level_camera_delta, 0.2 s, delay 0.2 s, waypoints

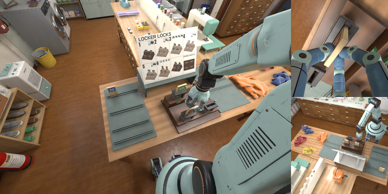R 265 535 294, 4 99 -11, -38 12 92, 5, tips 0 -18 150, 6 3 145, -7 3 145. Base. Camera 715, 0 83 56, 100 0 0

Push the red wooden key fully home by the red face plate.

R500512500500500500495t500510496i494494496m505493496 B500500500
